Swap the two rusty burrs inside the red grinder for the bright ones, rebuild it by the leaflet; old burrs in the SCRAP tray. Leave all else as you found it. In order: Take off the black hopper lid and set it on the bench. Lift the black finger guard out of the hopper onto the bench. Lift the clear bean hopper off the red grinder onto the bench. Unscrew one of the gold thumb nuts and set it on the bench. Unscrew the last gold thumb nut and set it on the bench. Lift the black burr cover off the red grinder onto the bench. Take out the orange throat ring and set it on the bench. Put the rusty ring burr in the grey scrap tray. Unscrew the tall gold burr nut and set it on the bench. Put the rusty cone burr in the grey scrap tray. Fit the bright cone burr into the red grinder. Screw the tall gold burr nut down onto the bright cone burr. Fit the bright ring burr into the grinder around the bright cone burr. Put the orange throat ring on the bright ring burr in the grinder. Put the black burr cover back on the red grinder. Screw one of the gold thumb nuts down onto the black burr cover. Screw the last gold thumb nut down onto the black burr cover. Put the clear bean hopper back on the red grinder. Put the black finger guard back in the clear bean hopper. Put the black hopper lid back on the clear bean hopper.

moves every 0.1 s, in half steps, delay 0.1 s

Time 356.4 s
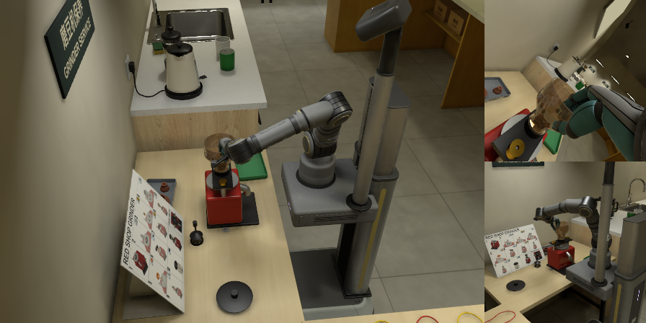C538 R481732556490594533476466591020t513524605i520556605m505556605e566677544

Rt500497500i500501500
R500490503t500496500i500503500m500503500
R500476503t500495500i500505500m500505500
R500458503
R500442503e501486524
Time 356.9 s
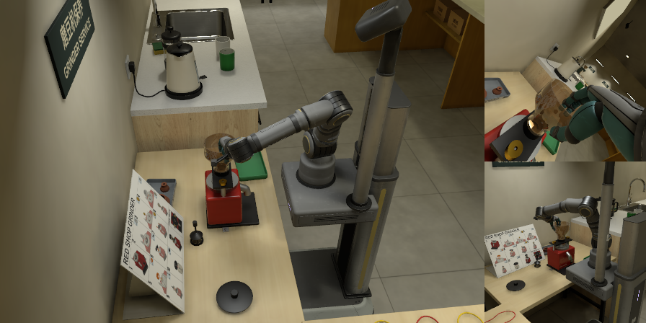C538 R481729556490594533476466591032t512517604i520562605m505562605e566676545

R497428500e499484528
R497414500499498499500
R483420491494494497500
R461440470487484495500
R439484453482476492500
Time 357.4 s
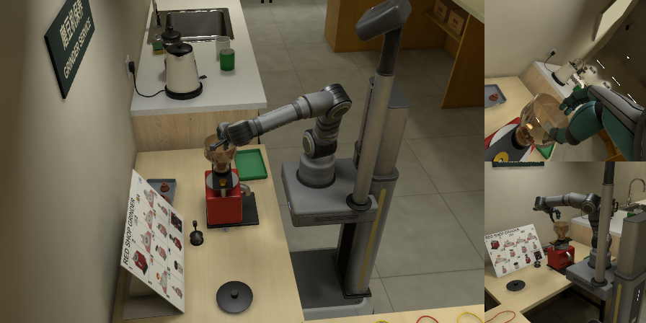C538 R479713554490595530473469591034t512516604i520562605m506563605e565674549

R426534441478470491500
R422574439476470489500
R422594439475470488500
R423602441475470488500
R424608442476470486500e442532472
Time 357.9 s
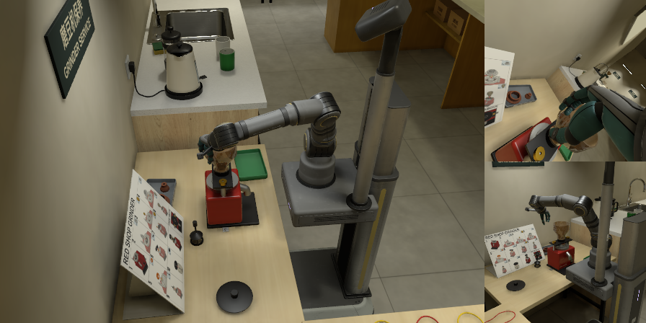C538 R464726541493599512453486587034t512516604i520562605m506563605e555679542

R434616449478472488500e441534475
R445624458482478489500e447536475
R461632470488484492500e457538472
R477640481493490496500
R489640491496494498500e480550455
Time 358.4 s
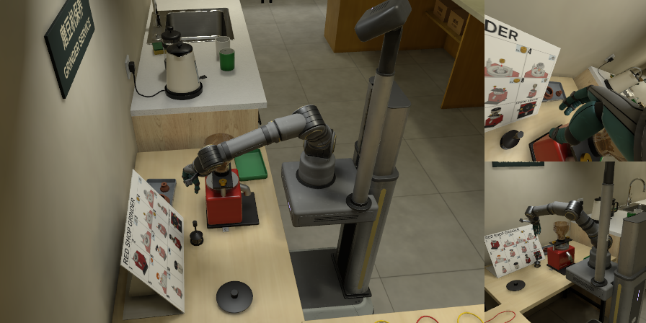C538 R453751532500600501440499580034t512516604i520562605m506563605e544687536

R496636498
R499616501
R500592503
R500562503
hold
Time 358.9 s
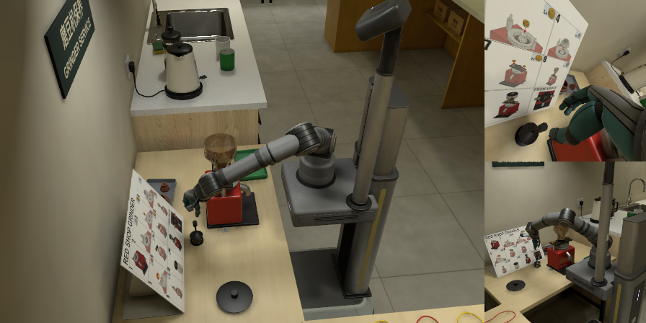C538 R453774532500600500439499579034t512516604i520562605m506563605e541696529

hold
hold
hold
R500522503t500502500i500498500m500498500
R500546503499502499500t501507499i500497499m500497499
R501564501t500502500i500498500m500498500
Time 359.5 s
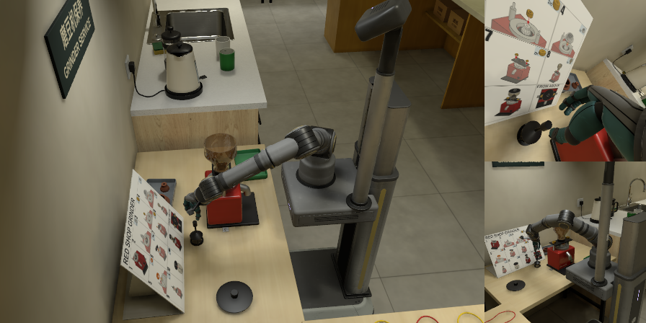C538 R453777532499600500439500579032t513517604i520561605m505562605e541698528

R501562501t500507499i500497500m500497500
R501544501t500498501i500500501m500500501
hold
Ri500501500m500501500
hold
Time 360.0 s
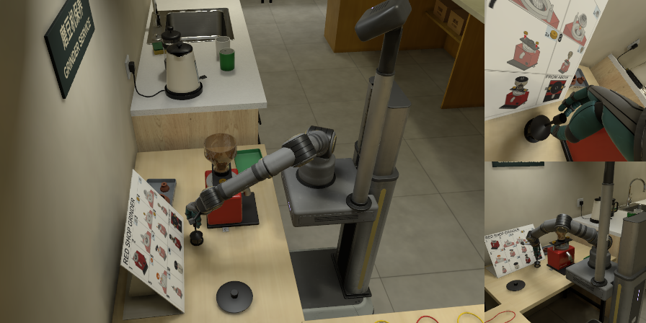C538 R453787532500600500440500580028t513519605i520560606m506560605e539703526

hold
Rt500507500i500494500m500495500
Ri500495500
Rt500507499i500495500m500495500
Rt500506500i500494500m500495500
Rt500505500m500495500
